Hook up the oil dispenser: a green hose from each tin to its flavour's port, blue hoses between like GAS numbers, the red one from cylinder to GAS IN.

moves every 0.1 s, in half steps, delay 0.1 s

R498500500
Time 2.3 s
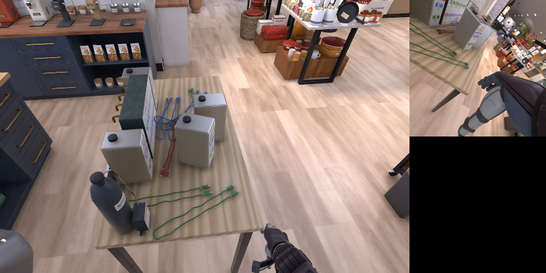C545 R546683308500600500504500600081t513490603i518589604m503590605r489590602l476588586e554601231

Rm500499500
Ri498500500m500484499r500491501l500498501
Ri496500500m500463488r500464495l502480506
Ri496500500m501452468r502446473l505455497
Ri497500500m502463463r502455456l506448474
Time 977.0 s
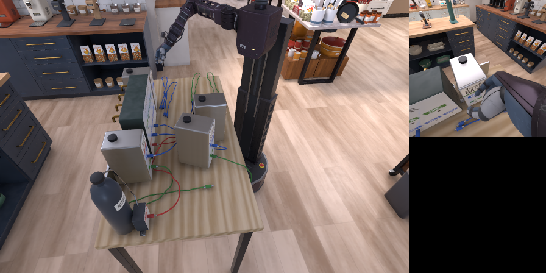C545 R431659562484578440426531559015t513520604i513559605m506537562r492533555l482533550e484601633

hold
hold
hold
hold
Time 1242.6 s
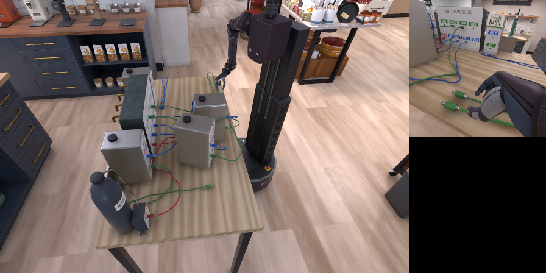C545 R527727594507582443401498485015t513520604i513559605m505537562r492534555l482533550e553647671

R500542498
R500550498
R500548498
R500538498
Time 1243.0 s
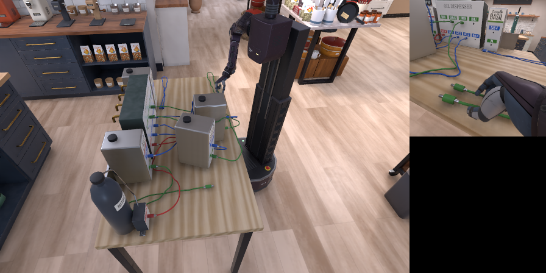C545 R527735594506582443401498485015t513520604i513559605m505537562r492534555l482533550e558653669

R500526498
R498516498t500492500i500507500
R489506498500502502500t500488500i500512500
R477504496500506500500t499487500
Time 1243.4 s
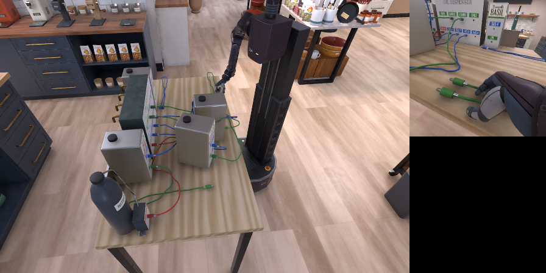C545 R527740595506582443401497485018t514519604i513562605m505537562r492534555l482533550e562657667

R460502495502510500500t498487500
R448502494502512500500t497490500e468508494
R437502492500512502500t496496500e466512490
R435502492500514502500t496500500
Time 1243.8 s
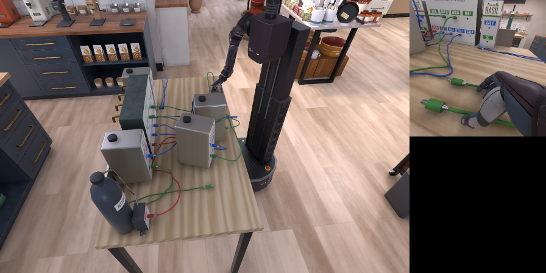C545 R519740594503582443400498492039t515502604i513571605m505537562r492534555l482533550e558659666

R434500494500514502500t496503500i499497500
R434500496502514502500t498515500i501488499m500500499r500500499l500500499
R435500498502514502500t499527498i502478497m500500497r500500497l501500498
R436502498500514500500t500531496i503476495r500500498
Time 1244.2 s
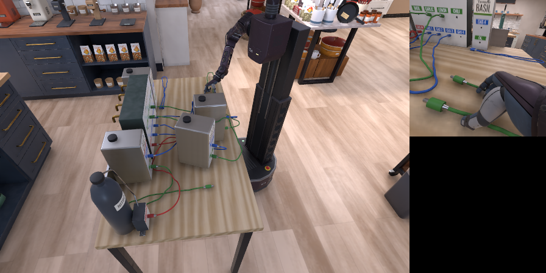C545 R506740593497582443400497501033t515505604i513564605m505537562r492534555l482533550e552661664

R437502500500514500500t499516498i501490498m500500499
R437500502500514502500t498492501i498513503m500500502r500500501l500500501
R438498504500514502500t498477503i497528504m500500503r500500502e467504488
R438498504500514500500t498476502i498525503m500500502e465504486
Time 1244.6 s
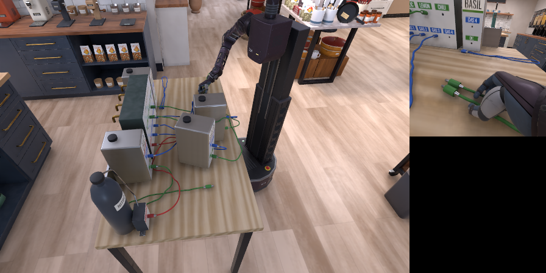C545 R493740594491582443401497511012t515521603i514555604m505537561r492534554l482533549e546663661

R435500502502514500500t497481500l500500501
R437500502502514500500t498489499
R447492502500512502500t497495499
R464484501500510502500t498502500i500498500
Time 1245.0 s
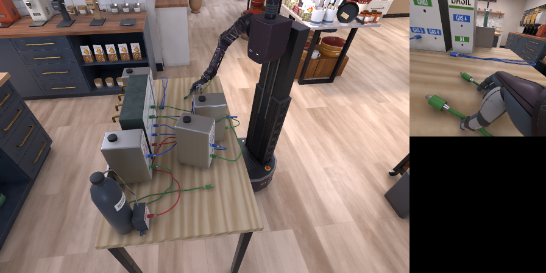C545 R480740595487582444402498520047t513497604i513575606m505537562r492534555l482533550e540664658

R482470499t500519501i501485500m500500498r500500499l500500499
R498462498t502532499i502473497m500500497r500500497l500500498
R502464498t503534496i503471494l501500498
R504474497t500492500i499514500m500500502r500500501l500500501
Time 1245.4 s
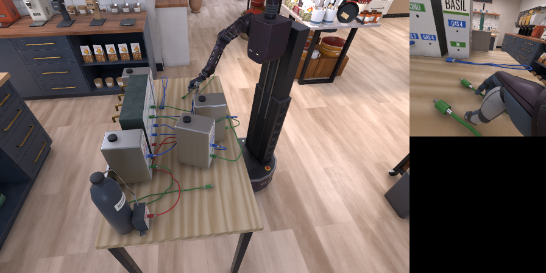C545 R477734596484582445403497524017t513517605i514556605m505537560r492534554l482533549e537661659

R502486498m500500502r500500502
Rm500500503
Rr500500501
hold
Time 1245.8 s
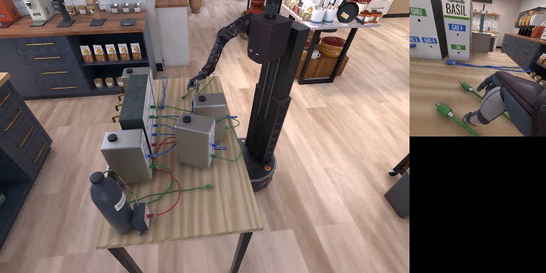C545 R477731595484582445403497524038t512505605i513575606m505536562r492534555l482533550e536658661

R502500498
hold
hold
R502500500
hold
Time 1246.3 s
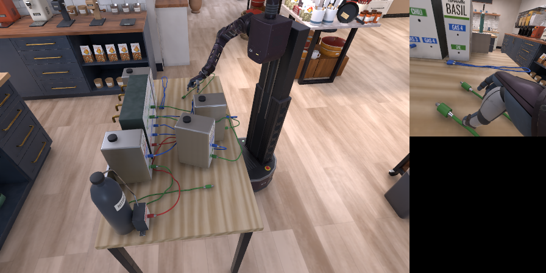C545 R477731595484582445403497523041t512503605i513576606m505536563r492534555l482533550e536658661

hold
hold
R495500497500504500500t500509500i500490500
R489500496498510500500
R482500493496518501500t500509500i500490500
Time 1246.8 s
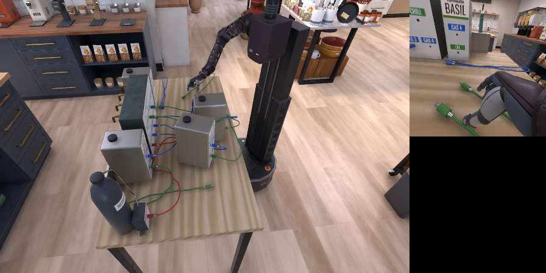C545 R477731595483582445403497525035t512507605i513571606m505536563r492534555l482533550e536658661

R478502492496522501500t500508499i500490499e497520484
R476502492496524501500t500507500i500494500
R474502493496524503500t500504500
R474500493496524503500t501505499i501491498m500500499
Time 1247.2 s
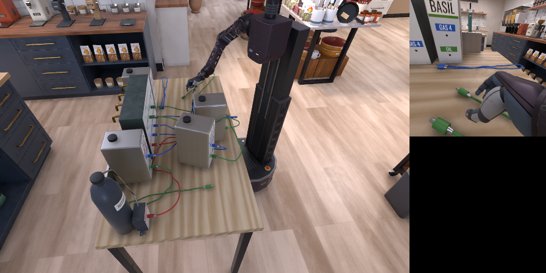C545 R472732594474580446408497540020t512516605i513561605m505536563r492534555l482533550e536662658

R476502492496524501500t500503500i500498500m500500499
R480502494496520501500t501510498i501489498r500500499l500500499
R487500494498516500500t500501500i499503501m500500501r500500501l501500500
R493500497m500500501
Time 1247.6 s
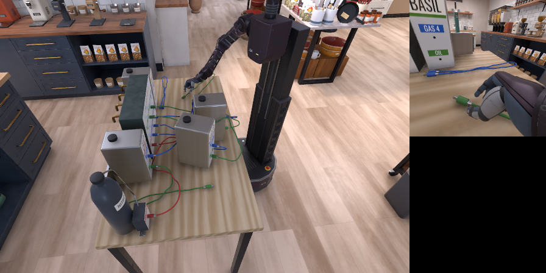C545 R467732594465578448415498553010t513523604i513554605m505536562r492534555l482533550e536668653

Rr500500501l500500501
R500500498500500502500i500502500
hold
hold
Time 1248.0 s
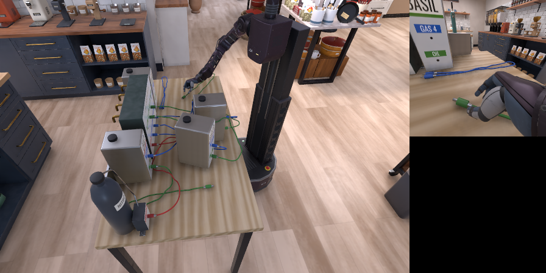C545 R466732593464578449417498555014t513520604i513558605m505536563r492534556l482533550e537669652

hold
R492504491500498500500
R484510483500496500500
R479520474500496500500
R479526474500496500500
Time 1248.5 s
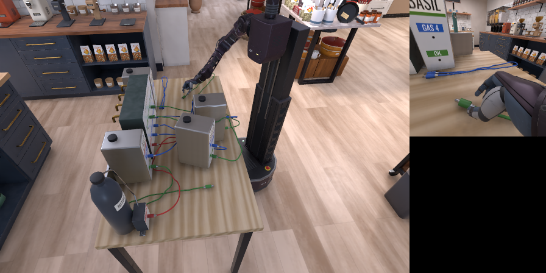C545 R464734591465578448416497554014t513520604i513558605m505536563r492534556l482533550e536671650

R484528483500496500500
R492526491
R499522496
R502514500
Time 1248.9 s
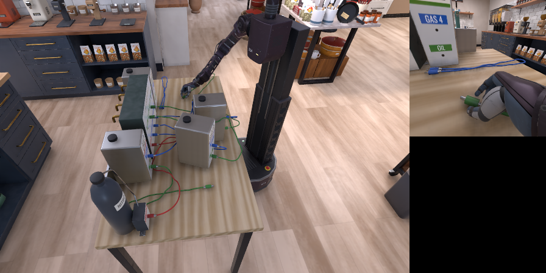C545 R461739588466578447415498552014t513520604i513558605m505536563r492534556l482533550e535675645

hold
R502506498
Re496498499
Rt498504500i500496500
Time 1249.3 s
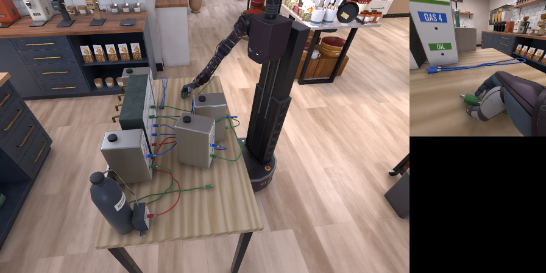C545 R461740588465577447415498552014t515521604i513558605m505536563r492534556l482533550e535676644

hold
Ri500495500
Rt498504500i500495500
Rt498504500i500494500
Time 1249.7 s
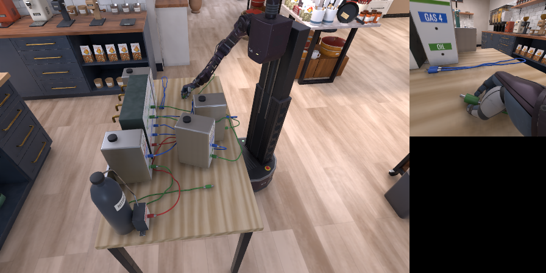C545 R461740588465577447415497552011t515523604i513556606m505536563r492534556l482533550e535675644

Ri500494500
Rt498504500i500493500
Rt498505500i500492499
Rt499505498i501491497r500500499
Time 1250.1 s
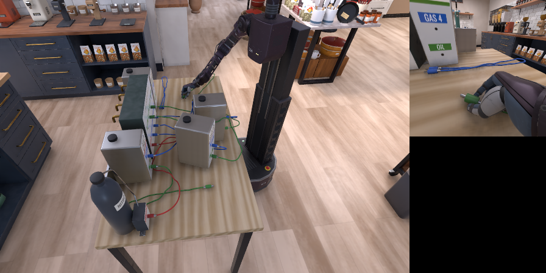C545 R461740589465577447415497552007t514525605i513553607m505536563r492534556l482533550e535675644

Rt500517494i503480492m500500498r500500498l501500498
Rt502527487i506471485m500500497r500500497
Rt502531486i506470484
R502502498t502530486m500500497r500500498l501500498
R504496497m500500497r500500498
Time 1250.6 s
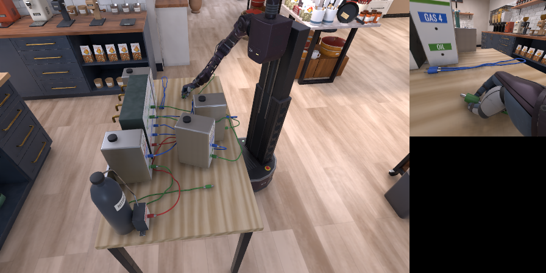C545 R461740588465577447415497552004t515527604i513550606m505537560r492534553l482533549e535675644

R504484497r500500498l500500498
R502464498t502526488i506473486m500500497r500500498l500500498
R500452500t500518493i503481492r500500498l500500498
R500452500t500514496i503485495m500500497r500500498
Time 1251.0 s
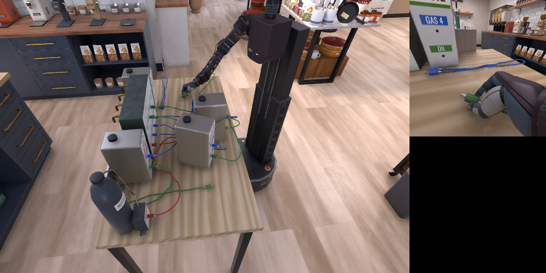C545 R461737588466578447415498552004t514527604i513550606m505537557r492534551l483533546e534674646

R502466498r500500498l500501498
R502482498m500500498r500501498
Rt501515495m500501498
R500500498
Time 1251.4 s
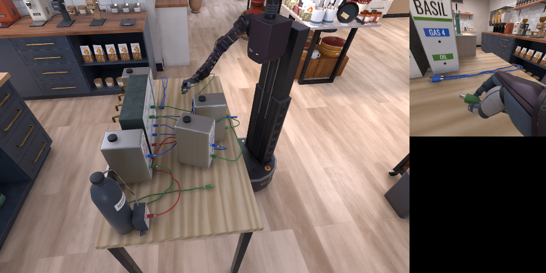C545 R461730588466578447415498552005t513526605i515551606m505537554r492534549l482533544e533670649

hold
Rt502515495i501485494r499501499l500501499
hold
hold
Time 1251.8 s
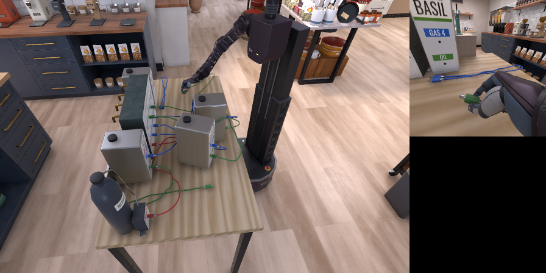C545 R461730588466578447415498552006t513526605i514551606m505538553r492535548l482534544e533670649

hold
hold
hold
hold
R497498494499504496500
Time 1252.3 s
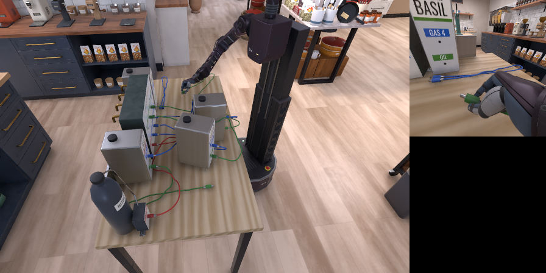C545 R461730588466578447415498552006t514526605i513550606m506538553r491535547l482535543e533670649

R490496492497508493500
R483496485494514489500
R478496482491518483500e474504479
R469494475486526478500t503515495i502486495r500501499e468506470
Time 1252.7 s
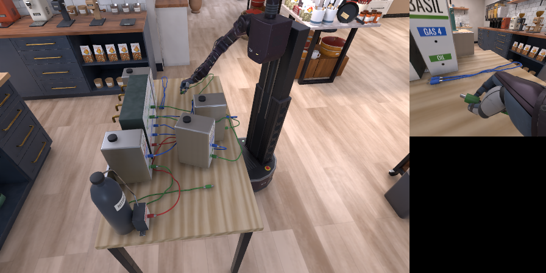C545 R459729587466578447419504558006t514526605i513550606m506538553r491535547l482535543e531671647

R462492471481532475500t503517494i502484494e464508460
R457492466478536470500t503520492i503481492
R450494463473542466500t502515495i503486495
R448496461469546467500t502518493i503483493
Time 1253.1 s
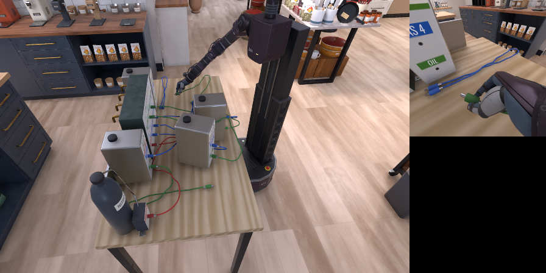C545 R451728581469576443437528572005t515527604i513550606m506538553r491536547l482535543e524673639

R446500462465548468500t502521492i504480492
R449504465464546472500t502523490i504477489
R449506469465544476500t502526489i505474488
R454508474468540482500t503528487i506472486
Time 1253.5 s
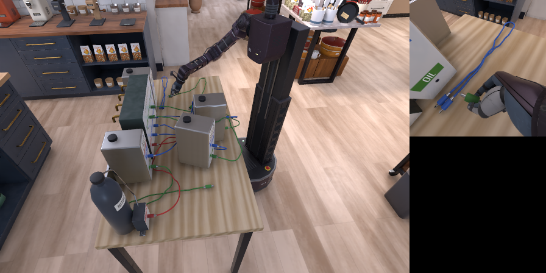C545 R439729573465568436471557577005t515527604i513551606m506538553r491536547l482535543e517676624

R457508476473534485500t502529486i507469483
R462508481477528488500
R468504484482522491500
R475504488487516496500
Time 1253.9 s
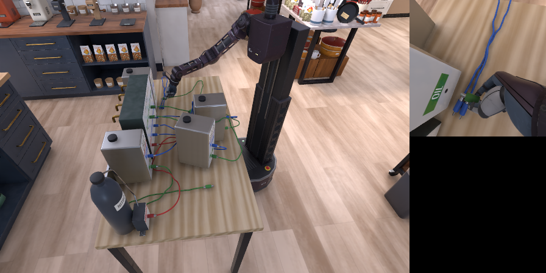C545 R430730569457560433495573568004t515528604i513550606m506538553r491536547l482535543e511675612

R480502494493510497500t502526489i506471486
R487500496t500518493i504479491m500500499l500501500
R491498498t500514496i503483494
R498498498500500502500
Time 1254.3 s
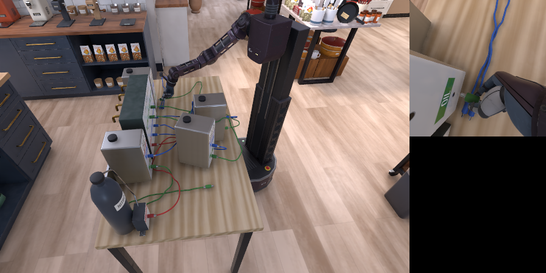C545 R426731567454558433501576565005t514527604i513551606m506538552r491536547l482535543e508672606

Rt500515495
hold
hold
hold
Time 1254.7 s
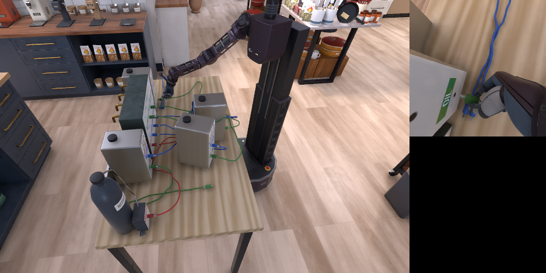C545 R425731567453557433500576565006t513526605i513550606m506538552r491536547l482536543e507672605

hold
hold
R504498501
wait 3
R497498496
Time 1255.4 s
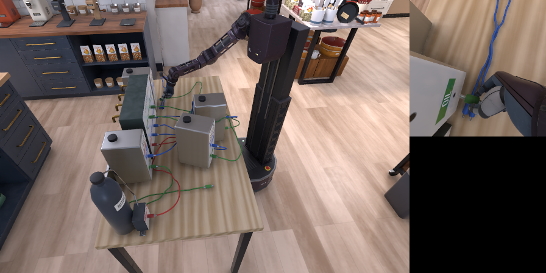C545 R426730567453557433500576565006t513526605i513550606m506538552r491536547l482536543e508672606

R493498495498500502500
R491498496499500504500
R493498497499500506500
R495498497
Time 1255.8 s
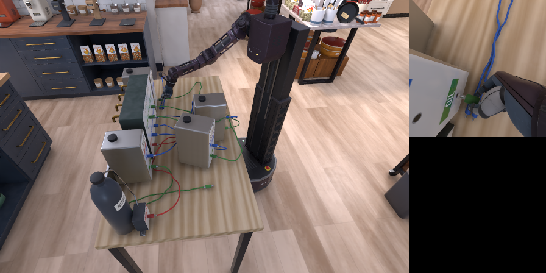C545 R424730567452556432499576565006t513526605i513550606m506538552r491536547l482536543e507672605

hold
R502498500
hold
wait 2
R500498498
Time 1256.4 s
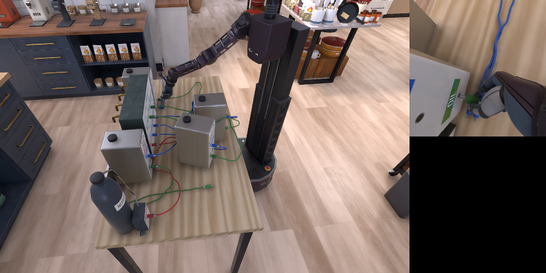C545 R423730567451555432497576564006t513526605i513550606m506538552r491536547l482536543e507672604

R498500498500502498500
R495500497
R493498497
R491496498
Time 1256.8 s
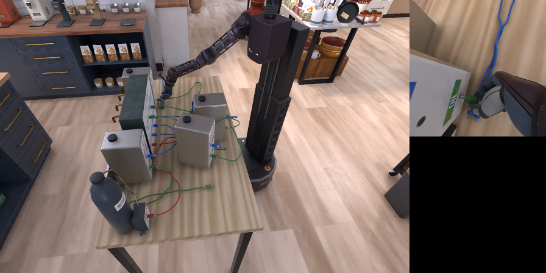C545 R422731567452556433499577564005t512526605i513550606m506538552r491536547l482536543e506671603

R489496498t502519494i503480492m500500501
R487496496t503522492i504477490
R487498494t505524491i503474488
R493500497t503514494i499487493
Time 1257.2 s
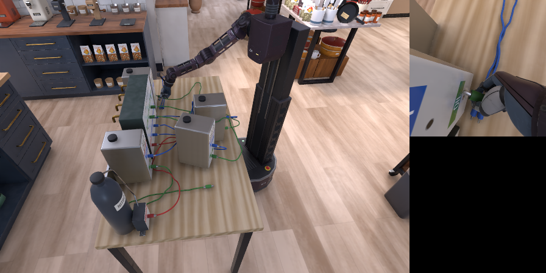C545 R420730566451556433499577564000t511535602i517540603m506538552r491536547l482536543e504669601

Ri501487493
Rt506517492i503484491
Rt506521490i503481489
Rt507523488i505479487
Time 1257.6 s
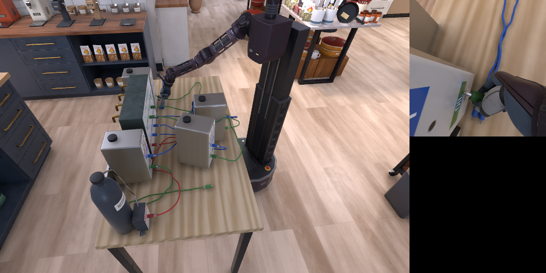C545 R420731567451556433499577564000t509534602i515540603m505538552r491536547l482536543e503668599

R504496499i504479487
R508496498
R518498501
R529498503t506516493i502486492m500500501
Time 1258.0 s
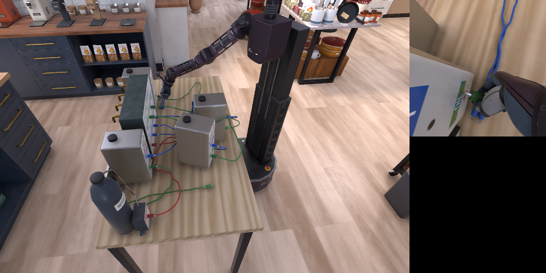C545 R420730566451556433499577564000t509535602i515539602m505538552r491536547l482536543e504668600

R538500505504496501500t506515494i502487493e526524542
R542500506509492504500
R543500510518484509500
R543502514530474517500
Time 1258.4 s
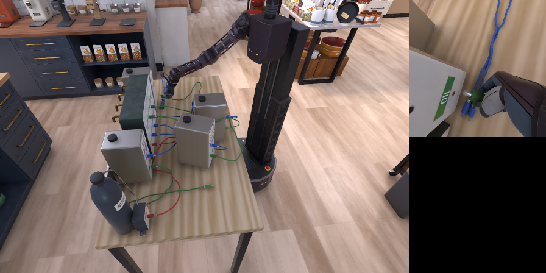C545 R428731568453558433495574567000t509534602i515539603m505539552r491536547l482536543e509673607

R542504516541464523500
R543504520548460527500t506517493i503485492m500499501
R543506520548458529500t506520491i503483490
R543510520546458530500t507522489i504480488
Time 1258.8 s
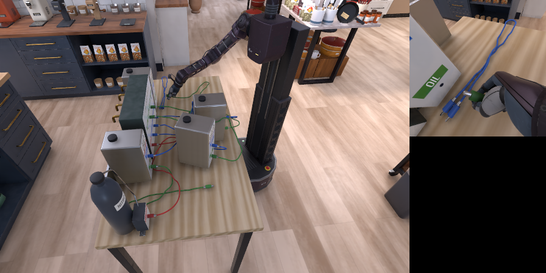C545 R436732572458569441466548581000t509534602i515539603m505538552r491536547l482536543e515677617

R541514521544460530500t507524488i505479487e524502542
R540520519543462531500
R534522516534468526500
R527522511526476521500
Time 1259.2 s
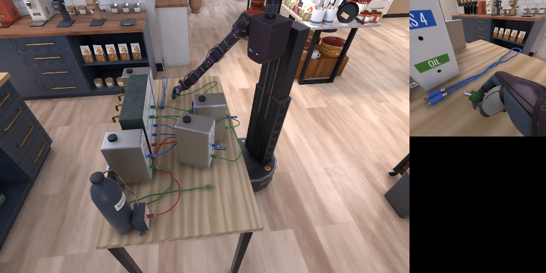C545 R444736576458577452437513577000t508534602i515539602m505538552r491536547l482536543e521678625

R518518507517486515500
R509514502507492507500t507517493i503486492
R504508501t506515494i502488494r500500501l500499500
Rt505506498i500498498m500501503r500499503l501499503
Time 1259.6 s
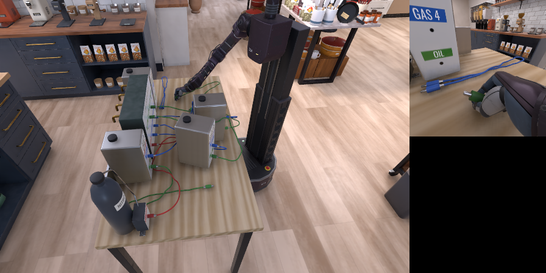C545 R447739578455578456429500571000t509534602i515539603m505538552r491536547l482536543e524679627

Rt504497502i498508502m500499508r500498507l501498505
Rt504493502i498512502m500499506r500499505l501498506
Rt504492502i498512502m500499506r500499503l500499505
Rm500500503r500500502l500499504
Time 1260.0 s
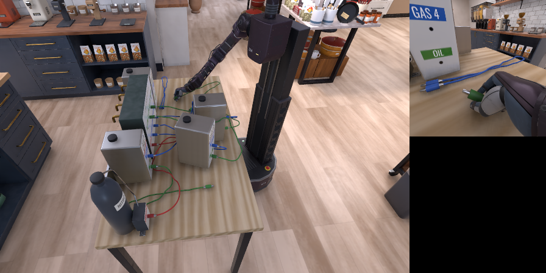C545 R447739578456578456429500571000t512530604i513548605m505537558r492534552l482533548e524679627

Rt500498501i499503501l500500502
Ri500499500m500500502r500500502
Rt499489500i500510500
Rr500500501
